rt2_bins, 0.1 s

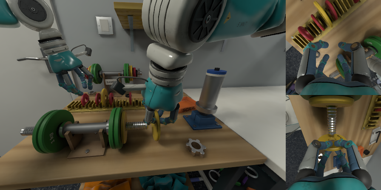R 365 -112 92, 33 -6 -94, 54 -81 24, 11, tips 0 -12 121, 12 0 122, 0 12 122, -12 0 121. L 539 112 132, 14 -23 -96, -5 -97 22, 38, tips 0 26 123, 25 0 123, 0 -25 123, -25 0 123. Base. Head -14 24. Camera 167 -23 252, 89 -22 -40, -25 -97 0

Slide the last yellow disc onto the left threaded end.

0 128 128 128 128 128 128 255 128 128 128 128 128 128 128 128 128 128 128 128 133 123 128 127 132 164 177 128 128 128 128 128 128 128 128 128 128 128 128 128 128 128 128 128
